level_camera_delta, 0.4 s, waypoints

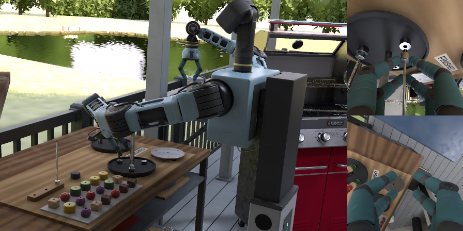R 92 301 1993, 0 100 0, 100 0 -2, 27, tips 19 -22 131, 19 22 131, -19 22 131, -19 -22 131. L -170 554 1656, 51 84 20, -37 0 93, 11, tips 18 13 130, 19 -14 131, -19 -6 130, -19 5 130. Base. Camera 639, 1 24 97, 100 -6 0

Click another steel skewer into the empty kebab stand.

R500500499500500500501t500500500i500500500m500500500r500500500 L503502502501502500489t500495499i500510496m500507497r500493497 B500500500
